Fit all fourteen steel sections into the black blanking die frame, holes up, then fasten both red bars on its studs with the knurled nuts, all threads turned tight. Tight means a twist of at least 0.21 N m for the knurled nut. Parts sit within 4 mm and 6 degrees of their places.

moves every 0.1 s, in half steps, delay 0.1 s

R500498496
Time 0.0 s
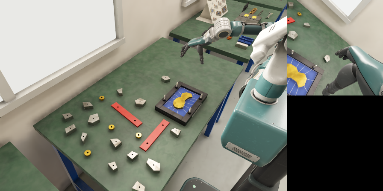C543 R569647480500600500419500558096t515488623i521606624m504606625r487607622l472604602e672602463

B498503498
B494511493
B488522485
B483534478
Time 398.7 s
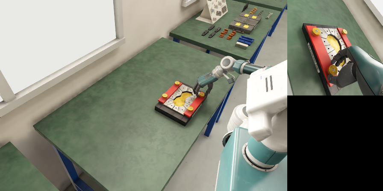C543 R588693460499600500400499494030t515523625i524568625m506569625r490540566l479539559e656623398

R498498498500496500500i500495500m500495500
Ri500495500m500495500
Rt500501500i500495500m500495500
Ri500494500m500495500
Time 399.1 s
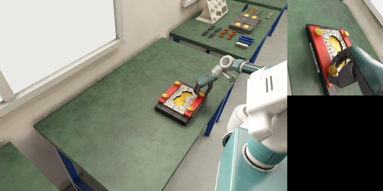C543 R587693460499600500400499491026t515522625i524562626m506563625r490540566l479539559e655624400

Ri500500499m500497500
Rt500510498i499496498m500497498r500500499l500500499
R504500498t501518496i498493497m500495497r500500497l500500498
R504500498t501516496l501500497
Rt501514497m499493497r500500497
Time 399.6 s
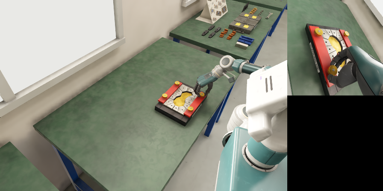C543 R588693460499600500400499491022t515524624i524562625m507562625r490540564l479539558e655624399

R500500498500500498500t501515496i499490497m499492496r500500497l501501497
Rt501517496m499491496r500500497
R500500498500502500500t502519495i498489496m500490496r500500497l500500498
R500498498500516500500r500500497l500500498
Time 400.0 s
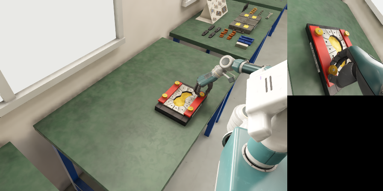C543 R588693460499600500400499491021t515525624i525561625m506561625r491540560l480540555e655624400

R500500498500534498500l500500498
R502500498502562498500i498489497r499501498l500501498
R502500500502586498500
R504500502502586500500t507518495l500501499
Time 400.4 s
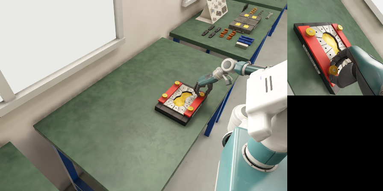C543 R588693459500600500402500522021t510525624i525561625m507563626r490540558l479540552e657620396

R504500502502572500500t511518496m499487495r500501499l500501499e480402501
R502498500502560500500
R504498500502548500500t512517496i497489496r500502499
R502500500500536500500e440412530
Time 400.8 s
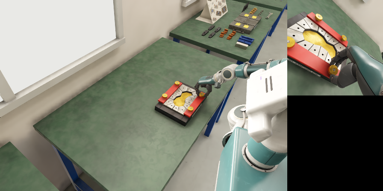C543 R588693460500600500424500565021t510526624i525560626m507563626r490541557l478541551e654600395

R502500498500528500500t513518495m498486494e467460516
R504500498500526500500
R504500500500526500500t515519495
R508502499500536500500t507518495i497492497
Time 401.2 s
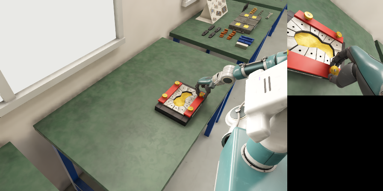C543 R587693459499600500437500578020t516526624i524558625m506564626r490543556l478541551e648591398

R508502501500554498500
R510500501502576498500t498513497i498494498m499485493
R512500501502594498500t496509498
R516500501502604498500t495508498m499486494
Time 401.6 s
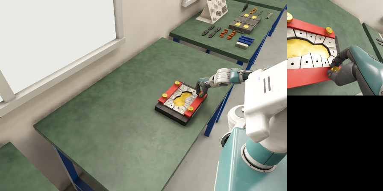C543 R586693460499600500473500596012t522532623i522555624m506564626r490543556l478541551e656606394

R516500499500610496500i500497499m499485493
R516500495500614496500t496509497i500499499e449542573
R518498493500614496500i500502500m499487494e441542574
R517498489500602496500t499505499i500502501m500492497
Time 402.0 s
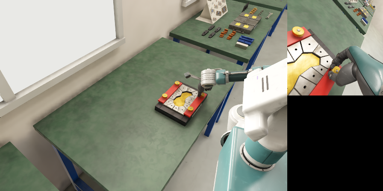C543 R586693461498600501546500589011t518532623i523551622m506566626r490543556l478541551e650616405

R515500487498574496500t501501500i500499500m500498500
R513500485498546496500t501500500i499500500m500499500
R513500485498522496500t501499500i500502500m499499499
Rt501498500i500503500m500499499
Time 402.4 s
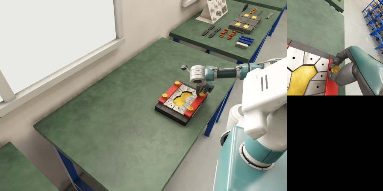C543 R587693461499600502580500560014t519531623i523552623m507569627r490543556l478541551e642621414

Rt501497500i500504500m499500499
R515500487498504498500t499491501i500516502m500504499r500498502l500499502
R515500487t497492501i499520503m500505498r500498506l500498505
Ri499523502l500499504
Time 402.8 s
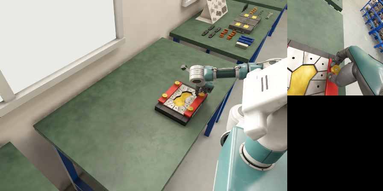C543 R588693460500600501581500558027t519525624i524563624m506572626r490541558l478541552e641621415

Rt497498500i499510500m500501499
Rt498499500i500501500m500499500r500500502l500500502
R496500500498492500500i501496500r500500502
R498498496498476500500m500499500r500500502
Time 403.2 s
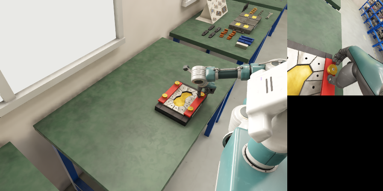C543 R589693459500600501582500558038t516521624i523576625m506574625r490540563l478540556e642621415

R500496494498456500500r500500502l501500502
R502496494500436500500r500500502
R502498496500424500500r500500502e549484447
R502498498500420500500l500500501
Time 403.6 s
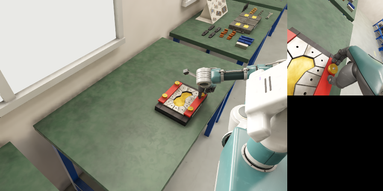C543 R589693459500600499556501583037t515521624i524573625m506573625r490540565l479540558e646618410

R500498498500426500500t500505500i500496500m500496500
R502498500500442502500
R500498502500462502500t500505500m500496500
R500500502502482502500t500504500i500497500m500495500
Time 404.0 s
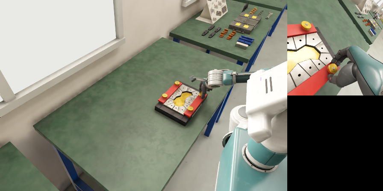C543 R589693459500600499513501599029t515525624i524570625m506570625r490540566l478540559e654614400

Rt500504500i500497500
R498500498500500500500t500499500i500497501m500495501
Ri500497500m500495500
Rt500505499i499499500m500499499
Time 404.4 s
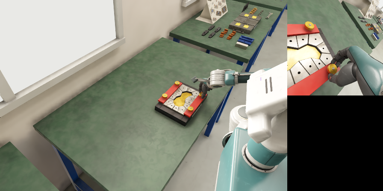C543 R589693459500600500508500600025t515526625i524567626m506565626r490540566l478540559e656613398

R498500498500506500500t501518495i499495498m500495497r500500498l501500499
R496500498500522500500t502527491i498490497m499491495r500500497l501500497
R496498500500542500500t503529490i498487496m499488495r500500497
R496498502500562500500m499487495r500500497l500500498
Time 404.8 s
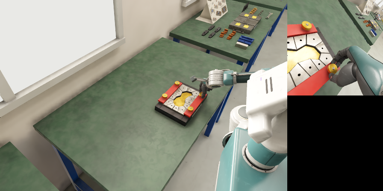C543 R589693459500600499518501598021t513529624i524566625m506564625r490540564l479540557e655614399

R498498502502576500500t506527490m500488495r500500497l500500498e459526555
R498498500502582498500t510527490r500500497l500500498
R500498498500576498500t513527490r500500497l501501498
R500498498500560498500t517527491m499487495r500501497l501501498
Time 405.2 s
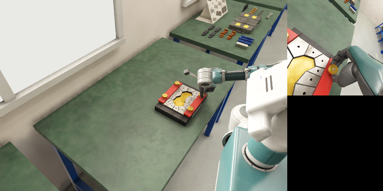C543 R588693460500600500564500577019t505530623i524564625m507564625r490540560l479540555e647618409

R498496500500540500500
R496496502500520500500t519526490i498488496m499491496r500501498l500500498
R496496502500508500500
hold
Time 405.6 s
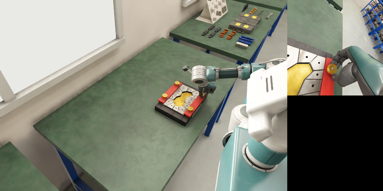C543 R589693459500600499580501560017t507531623i524564625m505561624r490541558l479541552e642620414

Rt520527490m500492497r499501499l500501499
Rt512515496i498493498m500495498r500501499
Rt501501500i500499500m500499500r500500501l500500501
Rt499499500i500501500m500501500r500499501l500499501
R496498502t500499500i500502500m500501500
Rt502499500i500502500m500502500
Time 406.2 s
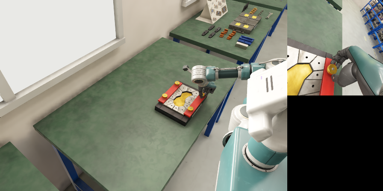C543 R589693459500600499581500559019t505529623i525565625m505562624r490541558l478541552e642620414

Rt502498500i500503500m500502500
Rt505492500i500507500m500509500r500500502l501500502
Rt508491500i499506500m501510500l501499504
Rt507494501i499503501r500499505l500499503
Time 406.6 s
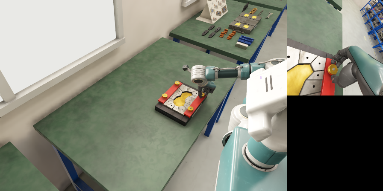C543 R589693460500600499581501559028t507525623i525570625m505566624r490541558l478540553e641620415

Rt504499501m501502501
R498498496500492500500i500499500r500500504l500500502
R496498496500476500500r500501503e515500487
R498500496500458500500t501501500r500500502
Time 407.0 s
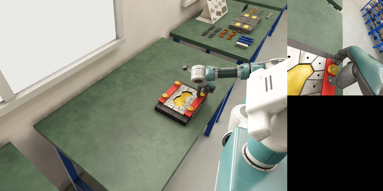C543 R588693460500600499580501561038t514520624i524573626m506573625r490540563l478539556e642620415

R500500496500438500500r500500502l500500502
R502498496500424500500
R502498496500418502500e550478439
R500498498500426502500t500505500i500495500m500495500l501500501
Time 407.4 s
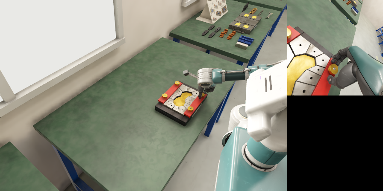C543 R588693459500600499549501587037t515521624i524572625m506573625r490540566l478539559e649617407

R502498500500440502500
R500498502502460500500t500505500i500495500m500495500
R500500502502482500500t500504500i500495500m500495500
Rt500501500i500495500m500495500
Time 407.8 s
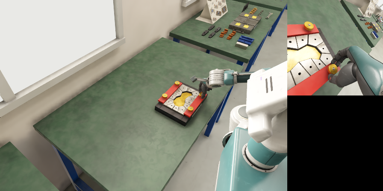C543 R589693459500600500508500600027t515525624i524568625m506568625r490540566l479539559e655613398

Rt500499500i499500500m500495500
Rt500504499i499498499m500498499
Rt501516496i499493498m500494497r500500498l500500498
Rt502526492i499488496m500490495r500500497
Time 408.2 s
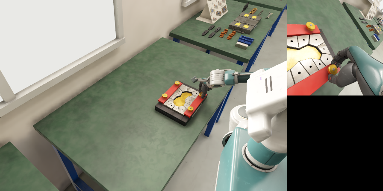C543 R588693460500600500506500600024t515525624i523565625m506564625r490540566l479539559e655613398

R498500496t502521494i499490497m500491496l500500497
Ri498490497r500500497
Rr500500497l501501498
Rt503521494r500500497l501501498
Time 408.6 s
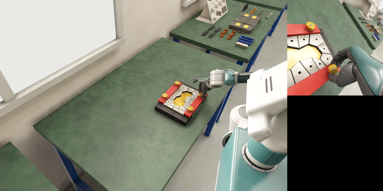C543 R588693460500600500506500600022t515527624i524565625m507564625r490540562l479539556e655613398

hold
R498500498500502500500t503522493i498489497m499490496r500500497l500500498
R496500498500514500500i498488497l500500498
R496500498500532500500t503523493m499489496r500501497l500500498
R496500498500552500500t504525491i498486496m499488495l500501498
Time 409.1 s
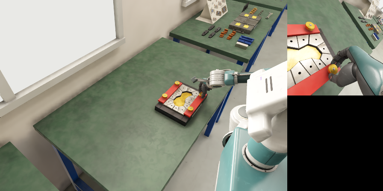C543 R588693459500600500510500600022t514528624i524565625m506564625r491540559l479540553e655613399

R498500498500570500500t506527490i498486495m500486494r499501498e463528550
R498500498500580500500t509527490m500486494r499501499
R498498498500580498500l500501499
R500498498500566498500t514527491m499485494r500502499
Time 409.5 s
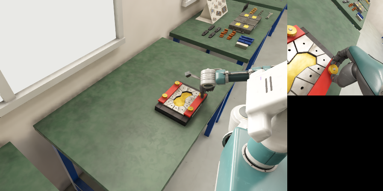C543 R588693460499600500552500585020t507529623i524563625m507565625r490541557l479541551e649618407

R502498496500550498500
R504498496500530500500t516526491m498482493
Rt514521494i498492498m498485494
Rt506508499i499497499m499494498
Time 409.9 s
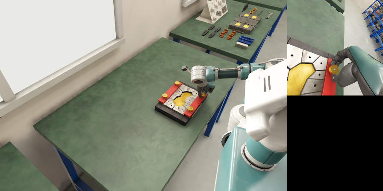C543 R588693460500600500579500562020t506529623i524561625m507567626r490543556l478542550e642620414

R504496494t500499500i500501500m501500500
Rm501501500
Rt501498500i499502500m501502500
Rt501498500i499501500m500502500
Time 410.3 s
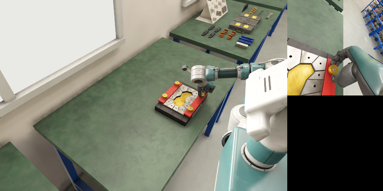C543 R588693460500600500580500561024t506527623i525564625m507568626r490543556l478542550e642620414

Rt501495500i499504500m500505500r500499501l500499501
Rt504494501i499508500r500500503l500498504
Rt506496501m499503499r500499505l501497504
Rt506498501i500504500r500497505l501499505
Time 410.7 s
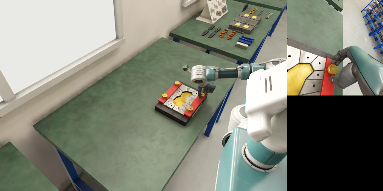C543 R588693459500600500580500560033t508523624i524569625m507572626r490543557l478541552e642620414

Rm499500499r500498505
R498492496t502494500i500505500m500505500r500499505l500500502
R499480490t501489500i500511500m500511500l500500502
R499460478t501484500i500515500m500515500
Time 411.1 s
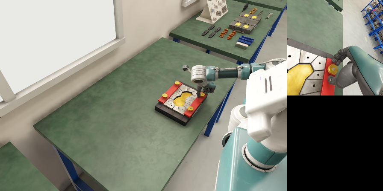C543 R588692459500600500580500560040t514520624i524574625m506574625r490540564l479540557e642620414

R498440468t501483500i500517500m500517500l500500502
R497422458t500483500i500517500m500517500
R499410452t500483498i500515499m500517500e515470481
R499412454498500500500e509456483
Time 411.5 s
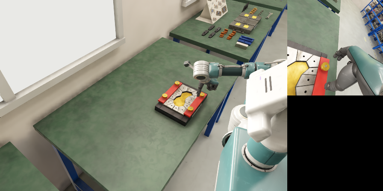C543 R588681454500600500580500560082t515498625i524596626m507595626r490540566l478540559e645620411

R497422458i500504499e505452486
R496444470e501466490
R499464480e499476492
R499482490e498486496
